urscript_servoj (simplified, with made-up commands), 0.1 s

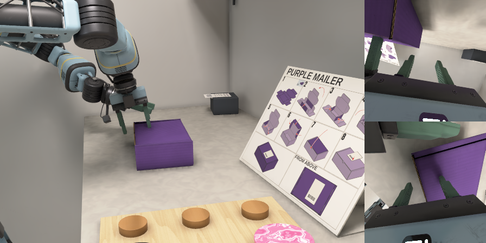R joints 98 -3 -113 74 -97 67 3, 479 53 78, 18 -3 -98, 96 -21 18, 69. L joints 78 47 -106 106 -25 -40 106, 553 157 110, 86 -38 -34, 41 91 0, 54. Torso joints 505. Base. Camera 242 -1061 397, 32 91 -26, 94 -34 -4
right: servoj([1.7156, -0.0460, -1.9784, 1.2930, -1.6975, 1.1654, 0.0562])
right: rq_move(96)
left: servoj([1.3646, 0.8185, -1.8456, 1.8420, -0.4406, -0.6948, 1.8577])
left: rq_move(129)
set_torso([0.505])
set_base([0.000, 0.000, 0.0000])

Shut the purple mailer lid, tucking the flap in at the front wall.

right: servoj([1.7832, 0.0409, -1.9553, 1.4400, -1.6817, 1.1930, 0.0943])
right: rq_move(89)
left: servoj([1.4928, 0.8474, -1.9226, 1.8788, -0.2853, -0.6805, 1.6895])
left: rq_move(166)
